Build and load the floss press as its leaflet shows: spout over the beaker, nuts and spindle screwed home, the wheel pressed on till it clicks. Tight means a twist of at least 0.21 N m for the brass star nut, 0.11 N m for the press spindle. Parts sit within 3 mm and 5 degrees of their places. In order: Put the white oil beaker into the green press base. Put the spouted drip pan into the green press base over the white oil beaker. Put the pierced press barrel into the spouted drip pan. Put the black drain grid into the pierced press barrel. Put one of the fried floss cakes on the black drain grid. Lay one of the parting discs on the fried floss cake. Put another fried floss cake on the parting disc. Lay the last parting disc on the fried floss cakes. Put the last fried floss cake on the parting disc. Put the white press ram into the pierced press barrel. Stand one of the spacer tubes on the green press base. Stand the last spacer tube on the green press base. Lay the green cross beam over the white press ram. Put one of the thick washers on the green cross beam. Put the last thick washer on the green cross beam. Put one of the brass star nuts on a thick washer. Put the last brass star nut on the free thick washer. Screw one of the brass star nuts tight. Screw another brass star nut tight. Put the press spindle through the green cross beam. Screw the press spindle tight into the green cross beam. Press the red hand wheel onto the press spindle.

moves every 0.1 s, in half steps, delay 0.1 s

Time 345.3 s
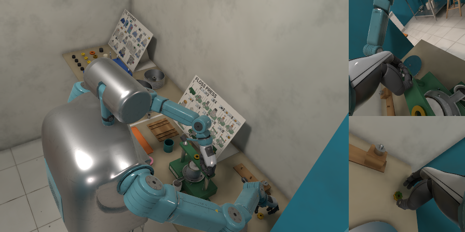C542 R633800431500600500599500510044t515517624i524576625m507577625e567723375 L564768457500600500451500587000t518461606i520449607m506456570e492718515

Lm500500498
hold
Lt501496498i501504498
Lm500500498
L500498500m500500497
L500494500
L500486500500496500500m500499498
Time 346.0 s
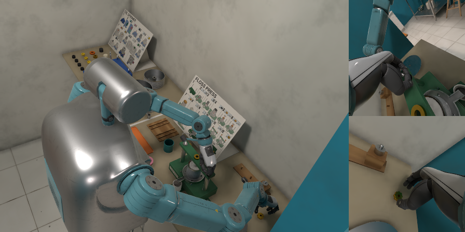C542 R633800431500600500599500510044t515517624i524576625m507577625e567723375 L563768457500600500451500587000t518460606i520449607m507456567e492718515

L500478500500486500500
L502472499500478500500
L502466499498470501500
L504464498498464501500
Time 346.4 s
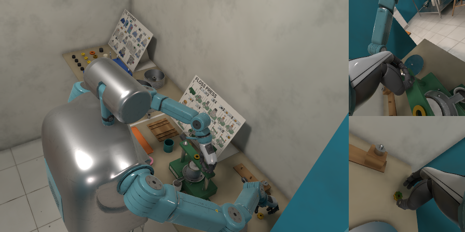C542 R633800431500600500599500510044t515517624i524576625m507577625e567723375 L564764458500600500443500582000t518460606i520449607m507455565e492717517

L504464498500464500500
L505464498500464500500t500498499i500502499
L508464499500464500500m500501501
L508464499500464500500t500499499i500501499m500501502
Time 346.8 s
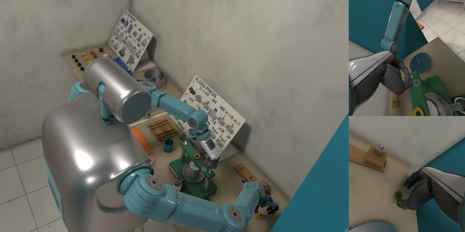C542 R633800431500600500599500510044t515517624i524576625m507577625e567723375 L564756457500600500424500565000t518460606i520449607m507455565e491714519

L509464496500464500500m500501502
L511472495500464500500m500500502
L515484493500464500500
L514504496500464500500e513498485
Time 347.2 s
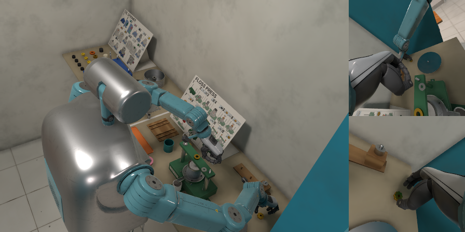C542 R633800431500600500599500510044t515517624i524576625m507577625e567723375 L566749457500600499409500542000t518461606i519449607m507456567e493711518

L508522499500464500500
L502532499502464499500
L499530498500464500500
L500522500500468500500
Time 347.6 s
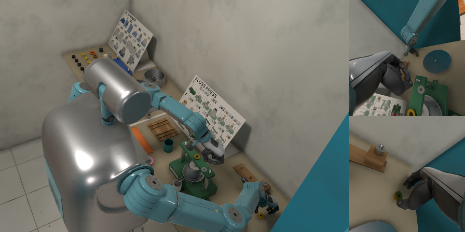C542 R633800431500600500599500510044t515517624i524576625m507577625e567723374 L568752456500600500401500516000t518461606i519449607m507456568e495713514

L500516500500472500500
L500508500500482500500
L500504500502492499500
hold
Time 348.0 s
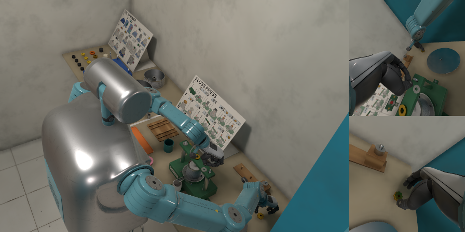C542 R633800431500600500599500510044t515517624i524576625m507577625e567723374 L568756456500600499400500497000t518461606i519449607m507456568e496716511

L500500500500500500500
hold
Lt500499499
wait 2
L496504502500492500500t500500499i500499500m500500501
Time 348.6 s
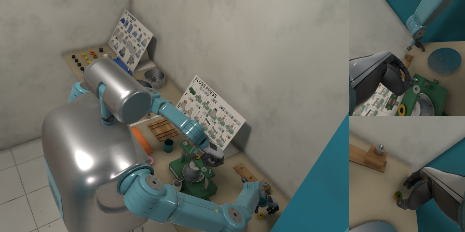C542 R633800431500600500599500510044t515517624i524576625m507577625e567723374 L568756456500600500400500496000t517461606i520449607m507456568e496716511

L492506506500482500500t500506502i499491501m500500502
L485508507500474500500t499512502i498485501
L484510507500468500500t500514500i498485500m500500502
L484512507500464500500t500509500i498488500m500500505
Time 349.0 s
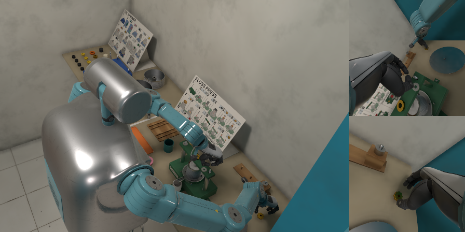C542 R633800431500600500599500510044t515517624i524576625m507577625e567723374 L567757457500600499401500484003t517466607i519441608m507456569e496717510

L484512509500464500500t500506500i499494500
L486510508501470502500t500502500e503504488
L489508505501478502500
L495504502502488499500
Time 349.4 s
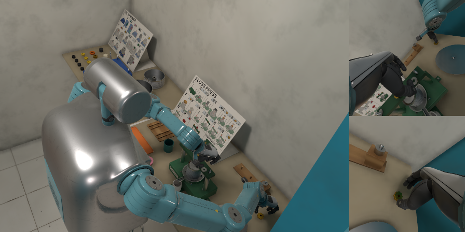C542 R633800431500600500599500510044t515517624i524576625m507577625e567723374 L563759459500600499408500460018t517476607i517430608m507456574e496720508

hold
hold
hold
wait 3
L500510500
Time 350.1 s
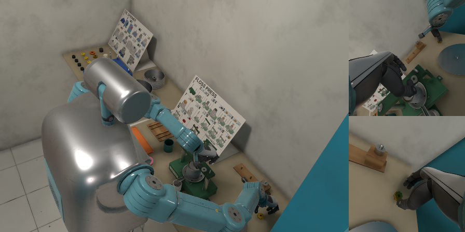C542 R633800431500600500599500510044t515517624i524576625m507577625e567723375 L563760459501600500410500455018t517476607i517430608m507456574e496720507

L498520501
L499532503499500503500
L501538502
L500532500
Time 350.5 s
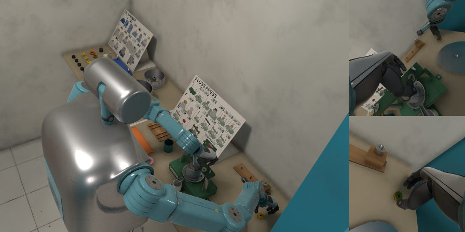C542 R633800431500600500599500510044t515517624i524576625m507577625e567723375 L563765459499600500410499455019t517476607i517430608m507456574e495722507

L499520498
hold
hold
L500500500
